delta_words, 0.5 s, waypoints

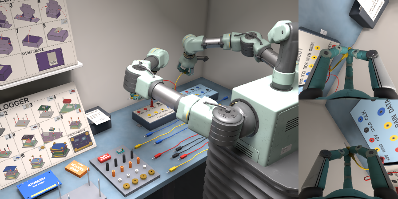R 200 760 1668, -1 85 53, -50 46 -74, 5, tips 0 -7 142, 12 5 144, -11 4 144. L -70 765 1402, -46 87 16, -88 -43 -22, 5, tips 0 8 141, 11 -3 143, -12 -3 143. Base. Camera 910, 0 49 87, 100 0 0

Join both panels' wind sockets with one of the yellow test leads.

R left 2 down 2 tipaway 0 close 5t500499500i484499492m514497493 L left 2 down 2 away 1 tipaway 0 close 5t500500500i490502495m510502495 B467596428
